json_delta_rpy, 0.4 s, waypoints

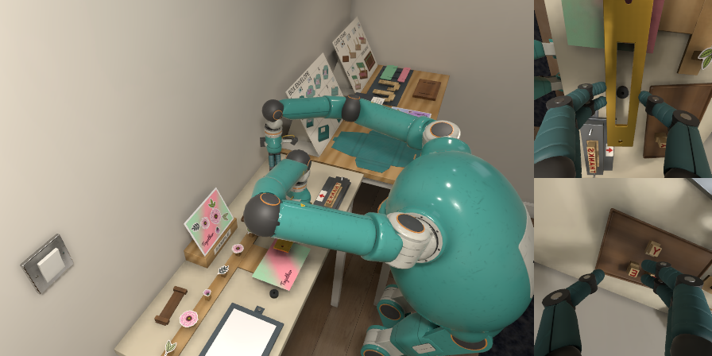R 591 -79 92, 0 2 -100, -56 83 1, 51, tips 0 -35 145, 12 33 146, -12 33 147. L 419 103 66, 3 0 -100, 99 10 3, 43, tips 0 30 145, 12 -30 147, -12 -30 147. Base. Camera 23 935 976, 40 -67 -62, -87 -49 -3

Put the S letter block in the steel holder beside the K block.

{"right": {"position": {"x": -0.6, "y": 0.1, "z": 0.1}, "grip": 0.41, "thumb": {"thumb_x": 0.0, "thumb_y": 0.3, "thumb_z": -0.1}, "index": {"index_x": 0.0, "index_y": 0.1, "index_z": -0.1}, "middle": {"middle_x": 0.0, "middle_y": -0.4, "middle_z": 0.0}}, "left": {"position": {"x": -32.3, "y": -150.4, "z": 1.1}, "rotation": {"roll": -0.5, "pitch": 0.2, "yaw": -1.2}, "grip": 0.22, "thumb": {"thumb_x": 0.0, "thumb_y": -12.1, "thumb_z": -3.0}, "index": {"index_x": 0.0, "index_y": 9.1, "index_z": -2.1}, "middle": {"middle_x": 0.0, "middle_y": 9.1, "middle_z": -2.0}}, "base": {"forward": 0.0, "left": 0.2, "turn_left": 0.0}}
